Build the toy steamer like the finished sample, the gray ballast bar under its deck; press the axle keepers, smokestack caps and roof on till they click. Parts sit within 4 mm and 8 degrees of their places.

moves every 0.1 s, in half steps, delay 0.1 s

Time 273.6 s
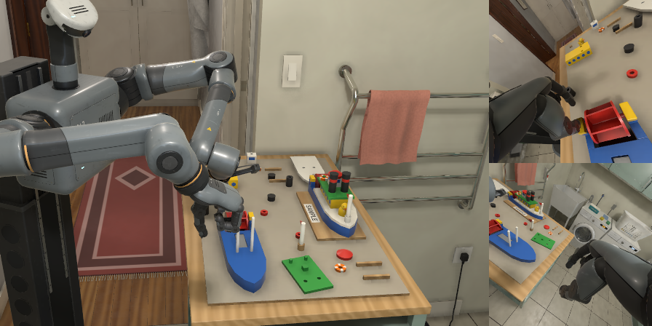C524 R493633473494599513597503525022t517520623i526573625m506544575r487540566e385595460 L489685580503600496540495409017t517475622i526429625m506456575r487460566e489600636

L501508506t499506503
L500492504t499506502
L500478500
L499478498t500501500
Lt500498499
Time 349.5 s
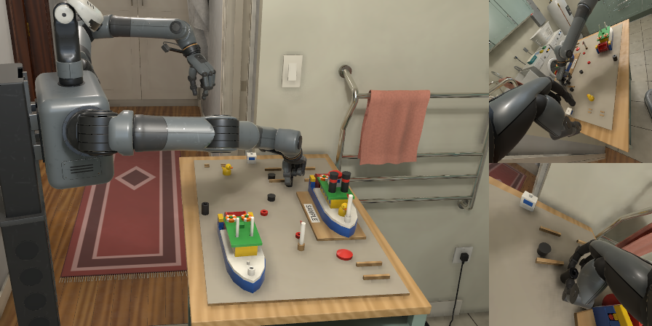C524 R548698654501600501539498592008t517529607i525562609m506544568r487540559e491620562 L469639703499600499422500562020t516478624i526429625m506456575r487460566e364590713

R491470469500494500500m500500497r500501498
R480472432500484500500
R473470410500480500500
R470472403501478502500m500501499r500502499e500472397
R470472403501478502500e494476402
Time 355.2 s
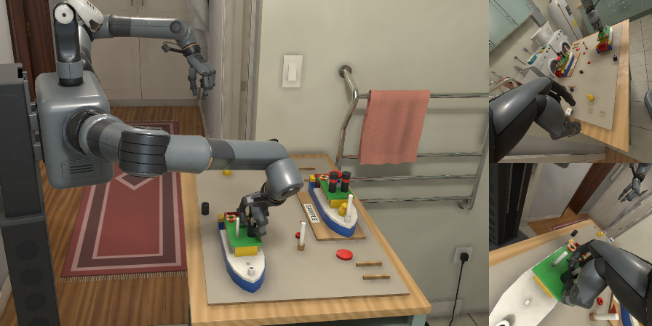C524 R513678546499600501455499590014t517525607i526566609m506545563r486543556e457600485 L469639703499600499422500562020t516478624i526429625m506456575r487460566e364590713

Rm500498507r500497506
Rm500500506r500498506
Rm500500505r500499505
hold
hold
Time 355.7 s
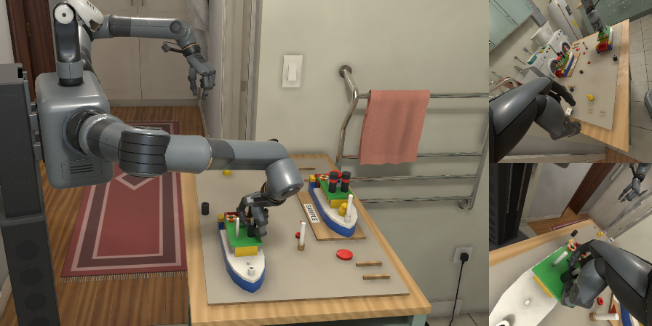C524 R513678546499600501455499590016t517524607i526569609m506543573r487540565e457600485 L469639703499600499422500562020t516478624i526429625m506456575r487460566e364590713

R500496500
R500478500
R498456505
R486442525500496500500
R470444548500492500500t500498500i500502499
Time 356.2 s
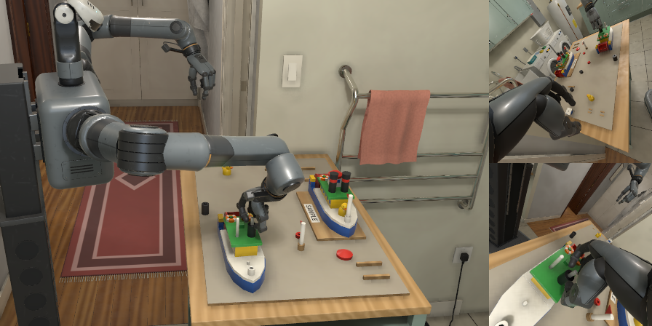C524 R513674546499600501455499590016t517524607i526569609m506543574r487540566e455599485 L469639703499600499422500562020t516478624i526429625m506456575r487460566e364590713

R457476571500486500500
R452514584500482500500i500502500
R451534589500480500500e538510523
R450540588500480500500
R449540586502480499500
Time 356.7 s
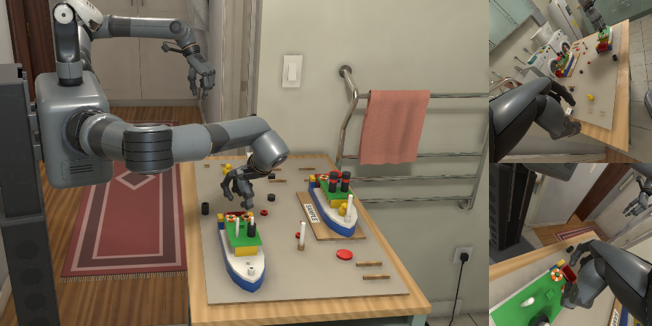C524 R502671565499600500444499583019t517522607i526571609m506543574r487540566e460599487 L469639703499600499422500562020t516478624i526429625m506456575r487460566e364590713

R446540585503480501500
R447540587502480499500
R450540588502480499500
R451540585502482499500e554528560
R452540579502482499500e549524563
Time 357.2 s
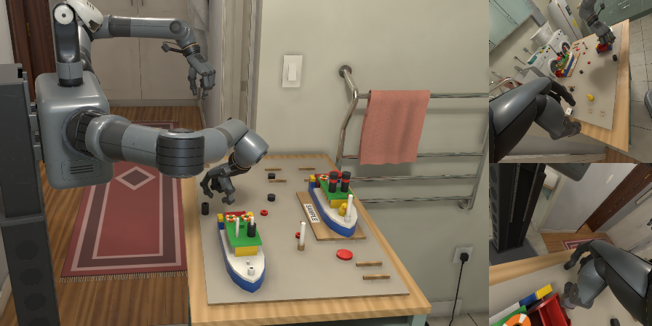C524 R488682590499600501429499570019t517522607i526571609m506543574r487540566e475606499 L469639703499600500422500562020t516478624i526429625m506456575r487460566e364591713

R462536563502484499500
R473530545502490499500
R487516522502496499500
hold
hold
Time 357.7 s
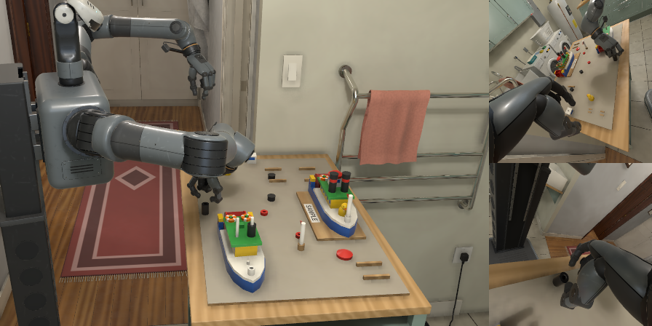C524 R480690605499600501421499561019t517522607i526571609m506543574r487540566e484612511 L469639703499600499422500562020t516478624i526429625m506456575r487460566e364590713

hold
R498516496
R497532495503500501500
R498536496
R499530498
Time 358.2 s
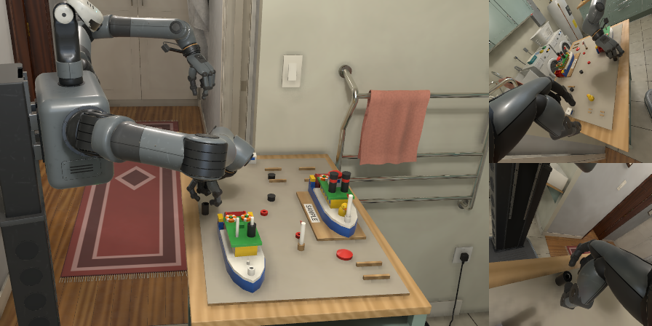C524 R479694604499600502421498561019t517522607i526571609m506543574r487540566e484614511 L469639703499600499422500562020t516478624i526429625m506456575r487460566e364590713

R499518498
hold
hold
Rt501503500i500497500
Rt501505500i500495500
Rt500504500
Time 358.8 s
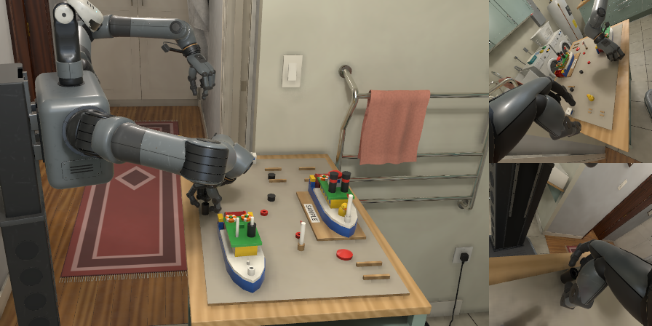C524 R479698604499600502421498561018t517522607i526570609m506543574r487540566e484616511 L469639703499600499422500562020t516478624i526429625m506456575r487460566e364590713

Rt500503500i500495500
Ri500495500
Rt500502500i500495500
Rt500501500i500498500
Rt500500499i500499499
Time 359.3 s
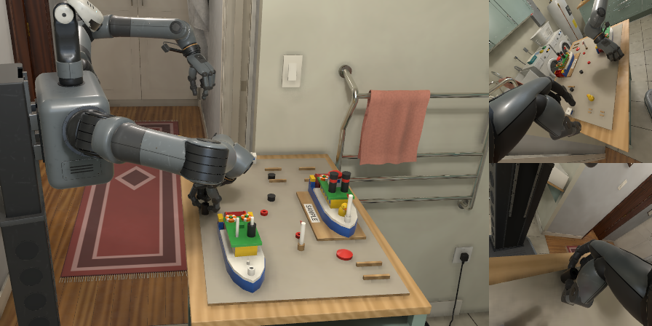C524 R479698604499600502421498561010t517527608i525563609m506543574r487540566e484616511 L469639703499600499422500562020t516478624i526429625m506456575r487460566e364590713

Rt501503499i500497498m500500497r500500497
hold
Rt501504499i500496499m500500497r500500497
R500500500t500504499i499495499m500500497r500500497
Rm500500497r500500497
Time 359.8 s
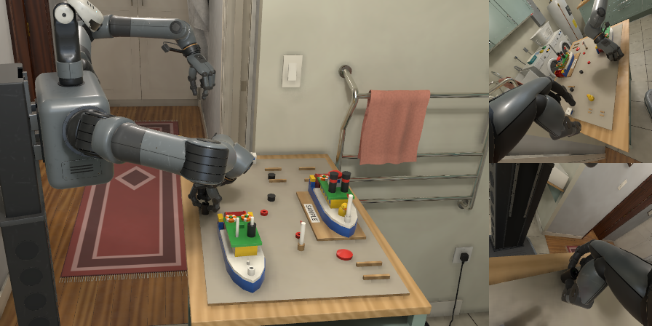C524 R479698604499600502421498561008t518528607i525562609m506543571r487540563e484616511 L469639703499600499422500562020t516478624i526429625m506456575r487460566e364590713

Rt500505499i499494498m500500497r500500497
Rm500500497r500500497
R500498500t501505498m500500497
R500486500
R503472496m500501498r500501499
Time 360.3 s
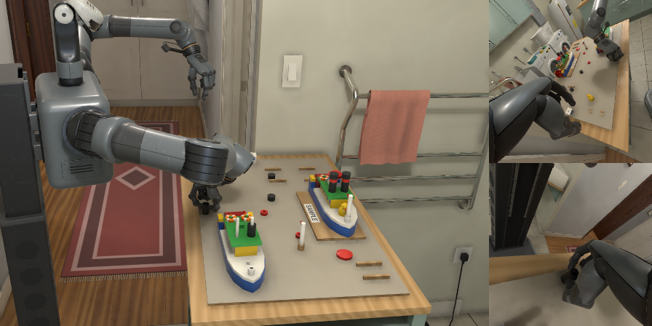C524 R479698604499600503421498561008t517528608i525561609m506543566r487540559e484616511 L469639703499600499422500562020t516478624i526429625m506456575r487460566e364590713

R510454475500504500500e485470474
R520442450499506498500e470456453 Le500502500
R530444429499506498500m500501499r500501499e457460441
R534452416500508500500i500494496e447464439
R537456412500508500500t502505498i500493496r500501499
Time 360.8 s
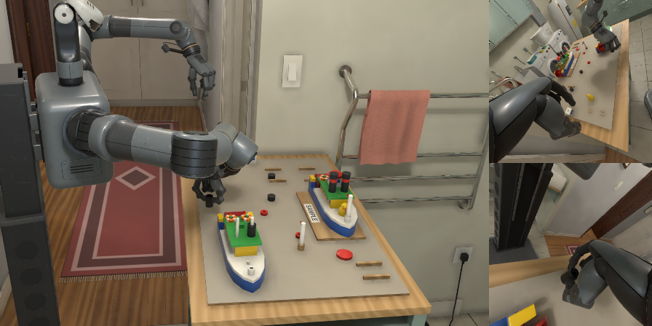C524 R483687597500600502423499563008t517529607i525561610m506545564r487541558e477608502 L469640703499600499422500562020t516478624i526429625m506456575r487460566e364590713

R537460412498506501500r500501499
R537460412498506501500
R539460412500508500500
R538460410500508500500
R536460411498508501500
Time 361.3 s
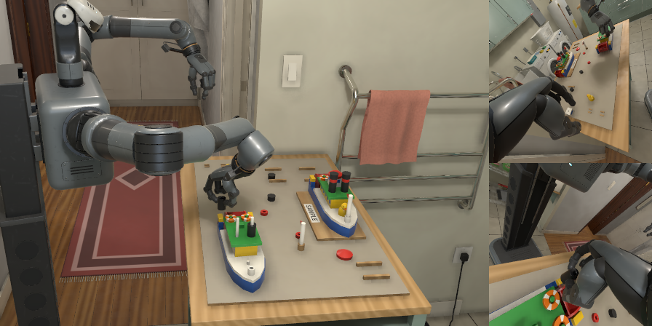C524 R493674570501600503428499570009t517529607i525561609m506545564r486543556e461600488 L469639703499600499422500562020t516478624i526429625m506456575r487460566e364591713

R537462412498506501500
R535464418497506499500
R529474432497506499500
R521484452
R512492474500502500500i500494497
